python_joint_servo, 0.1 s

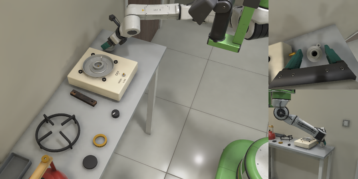R joints 53 60 -84 78 -146 56 41, 986 -100 52, 64 -10 -76, -15 -99 0, 76. Torso joints 516. Base. Camera 402 950 1109, 24 -59 -77, -92 -39 1
arm.servo_j([0.926, 1.046, -1.472, 1.370, -2.548, 0.979, 0.715])
arm.gripper.move(0.076)
torso.move(0.516)
base.move(0.000, 0.000, 0.000)

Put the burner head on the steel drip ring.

arm.servo_j([0.914, 1.023, -1.477, 1.324, -2.565, 0.938, 0.709])
